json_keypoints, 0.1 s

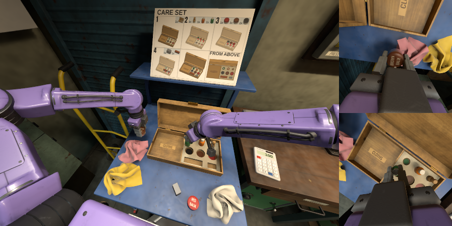R 463 18 939, 28 32 -91, 74 -67 0, 17. L 445 268 926, 0 0 -100, -100 -3 0, 44. Base. Camera 129 23 1412, 69 20 -69, 27 -96 0
{"right": {"points": [428.9, -20.5, 1047.7, 448.9, 30.0, 939.2, 476.3, 5.4, 939.0]}, "left": {"points": [445.3, 268.8, 1045.9, 412.9, 267.2, 926.0, 476.7, 269.2, 925.8]}, "base": [0.0, 0.0, 0.000]}

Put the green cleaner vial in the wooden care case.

{"right": {"points": [462.1, -30.9, 1040.5, 489.9, 15.4, 932.2, 510.8, -7.5, 932.2]}, "left": {"points": [445.2, 268.6, 1046.0, 415.6, 267.2, 926.2, 473.5, 269.0, 925.9]}, "base": [-0.2, 0.0, 0.000]}
